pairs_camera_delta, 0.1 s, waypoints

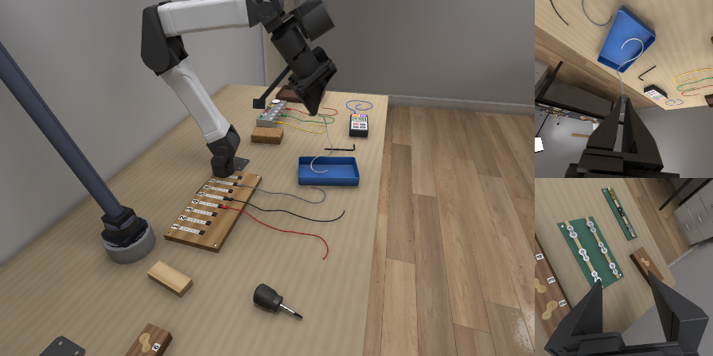R -166 333 242, 71 45 55, 65 -9 -76, 75. L 108 -164 732, 58 55 60, -27 -57 78, 9. Camera 512, -6 -80 -60

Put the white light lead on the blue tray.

L: position x=+18 y=+23 z=+15 rotation rx=-0.1 ry=-1.7 rz=-0.7 grip=-9
